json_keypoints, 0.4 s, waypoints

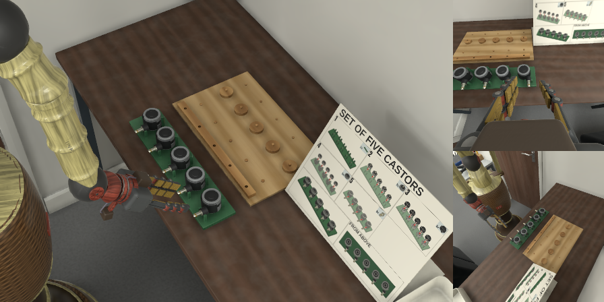R 526 -78 148, 68 21 -71, 30 -95 1, 52. Base. Camera 432 -1048 1491, 14 62 -77, 97 -23 -1
{"arm": {"points": [444.8, -103.4, 232.6, 515.0, -43.7, 147.7, 536.9, -112.7, 148.1]}, "base": [0.0, 0.0, 0.000]}

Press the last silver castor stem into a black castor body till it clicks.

{"arm": {"points": [443.6, -103.9, 235.4, 512.4, -40.2, 150.5, 536.7, -116.7, 150.8]}}
